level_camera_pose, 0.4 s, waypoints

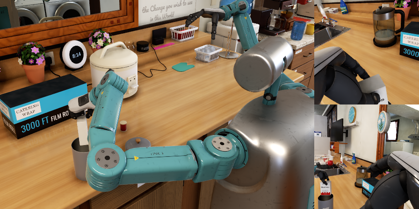R 189 367 1298, -42 62 -66, -89 -43 16, 96, tips 15 -12 123, 21 106 124, 4 106 125. L -250 579 944, -12 87 49, 97 0 24, 13, tips 15 -28 124, 16 -67 125, 7 -45 63. Camera 827, 1 49 87, 100 -2 0
R547592575458562434411457516096t500500500i500500500m500500500 L438645486488587549597500524013t500500500i500500500m500500500

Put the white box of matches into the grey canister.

L437652486488586549597500524000t502485496i501515496
